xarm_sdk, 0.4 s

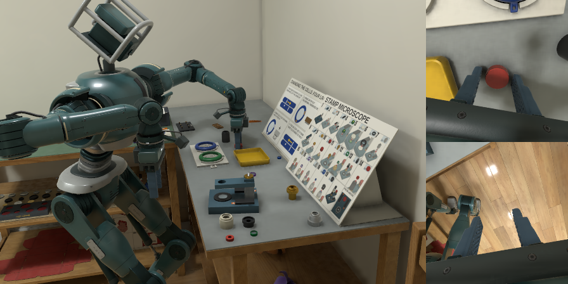R 342 -321 149, 0 -1 -100, 31 -95 1, 47. L 351 383 20, 1 0 -100, -19 98 0, 46. Base. Camera 841 -1179 616, -34 88 -33, 94 34 -5
right.set_servo_cartesian([341.9, -321.2, 149.3, 179.7, 0.4, 17.9])
right.set_gripper_position(366)
left.set_servo_cartesian([350.9, 383.2, 20.3, -179.8, 0.3, -168.8])
left.set_gripper_position(359)
base.move(0.0, 0.0, 0.0)

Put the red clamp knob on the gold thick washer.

right.set_servo_cartesian([342.0, -321.2, 149.4, 179.7, 0.4, 17.9])
left.set_servo_cartesian([351.0, 382.7, 19.8, -179.7, 0.4, -168.8])
left.set_gripper_position(189)
base.move(0.1, -0.2, 0.0)
